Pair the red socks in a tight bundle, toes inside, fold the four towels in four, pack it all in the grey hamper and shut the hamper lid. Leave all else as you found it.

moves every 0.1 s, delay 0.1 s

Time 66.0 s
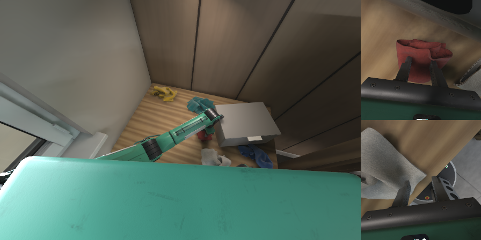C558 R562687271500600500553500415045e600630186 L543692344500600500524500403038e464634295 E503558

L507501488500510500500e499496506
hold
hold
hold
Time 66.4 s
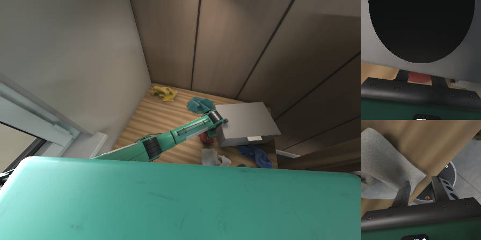C558 R562687271500600500553500415045e599630186 L546692340500600500513501401038e464633297 E503558

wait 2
L499494498
L499486498
L499479499
L497476500500499499505
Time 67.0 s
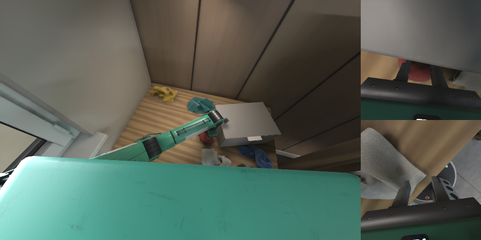C558 R562687271500600500553500415045e599630186 L546690340500600500513500401038e463633297 E503558

L492472501500495497500
L484468502501490495503
L473465505501487494500
L463464507501487494503
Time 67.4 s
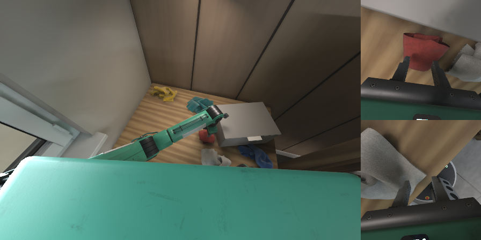C558 R561687271500600500553500415045e599630186 L543679341504600501520500402046e458634297 E503558

L457467508501487494500
L456471508501487494500
L456478507501487494500
L457484506501487494504
